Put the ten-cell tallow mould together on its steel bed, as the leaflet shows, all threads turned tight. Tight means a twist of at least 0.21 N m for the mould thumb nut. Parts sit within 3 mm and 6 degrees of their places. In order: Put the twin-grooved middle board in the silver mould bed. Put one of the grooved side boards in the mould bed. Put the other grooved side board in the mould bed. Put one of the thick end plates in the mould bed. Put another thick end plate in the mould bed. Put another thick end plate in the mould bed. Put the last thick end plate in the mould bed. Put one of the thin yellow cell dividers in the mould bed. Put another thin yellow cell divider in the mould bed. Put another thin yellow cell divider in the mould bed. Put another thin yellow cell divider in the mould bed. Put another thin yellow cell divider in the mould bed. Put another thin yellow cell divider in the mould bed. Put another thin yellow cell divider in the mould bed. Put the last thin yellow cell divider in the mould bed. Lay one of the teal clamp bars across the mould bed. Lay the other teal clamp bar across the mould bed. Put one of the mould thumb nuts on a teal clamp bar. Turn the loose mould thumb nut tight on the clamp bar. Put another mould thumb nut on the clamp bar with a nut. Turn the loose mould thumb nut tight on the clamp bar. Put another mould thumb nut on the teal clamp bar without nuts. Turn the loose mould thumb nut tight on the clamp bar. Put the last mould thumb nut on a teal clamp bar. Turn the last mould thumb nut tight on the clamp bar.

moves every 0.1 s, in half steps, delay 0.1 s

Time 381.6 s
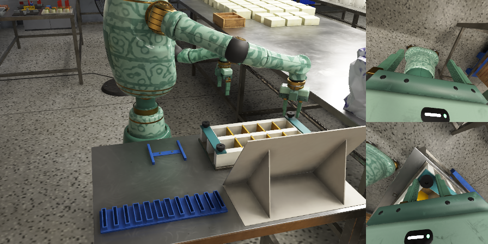C529 R611675572500600500595500470042e545598551 L553689673500600501523501403110e489649704

R500498500500394500500
R500498500500394500500
R499498502500394500500
R499498502500398500500
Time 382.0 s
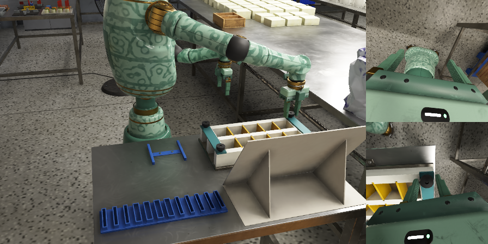C529 R612675572500600500587500549042e546596552 L553689673500600501523501403110e489649704

R498500499499418502500
R498500499499446502479
R500498500500490500500
R500498500500536500500
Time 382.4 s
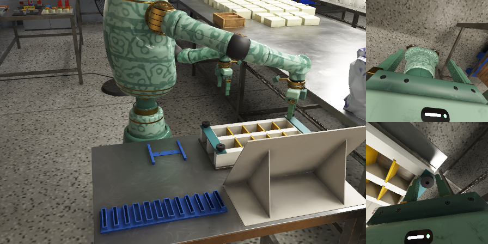C529 R611675572500600500543500590034e547595552 L553689673500600501523501403110e489649704

R498498499500574500500
R498498499500598500500
R498498499500606500500
R498498499500606500500
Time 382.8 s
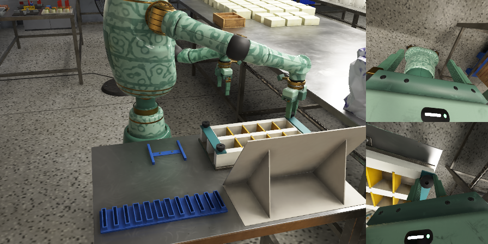C529 R611675572500600500580500560031e546596552 L553689673500600501523501403110e489649704

R498498499500606500500e494514498
R500498500500606500500
R500498500500606500500
R500498500500606500500
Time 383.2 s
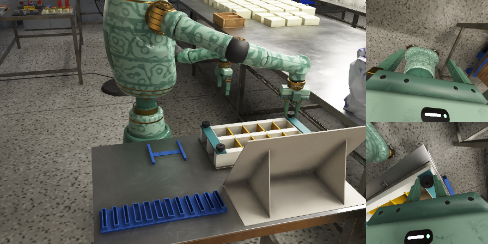C529 R611675572500600500598500482031e545599552 L553689673500600501523501403110e489649704

R500498500500606500500
R500498500500606500500
R500498500500606500500
R500498500500606500500
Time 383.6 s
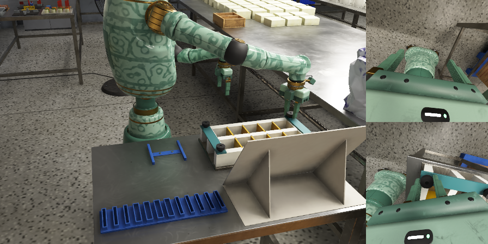C529 R611675572500600500554500416031e545600552 L553689673500600501523501403110e489649704

R500498500500606500500
R500498500500606500500
R500498500500606500500
R501498498500606500500
